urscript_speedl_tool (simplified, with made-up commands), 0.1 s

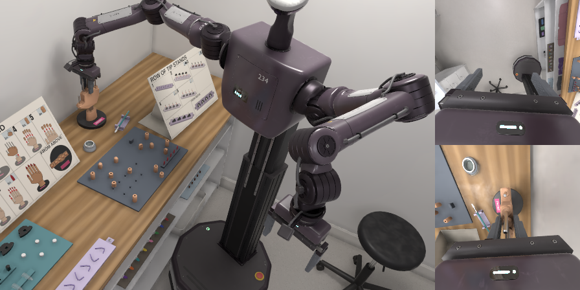R -395 1045 1426, 0 100 0, -88 0 47, 25. L 276 739 512, 0 100 0, -72 0 70, 110. Base. Camera 2064, 10 66 74, 99 -15 0

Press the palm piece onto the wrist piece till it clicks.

right: speedl(in_tool([-0.002, 0.000, 0.021, 0.05, 0.00, 0.00]), a=5)
right: rq_move(254)
left: speedl(in_tool([0.000, 0.000, 0.000, 0.00, 0.00, 0.00]), a=5)
left: rq_move(0)
set_base([0.000, 0.000, 0.00])
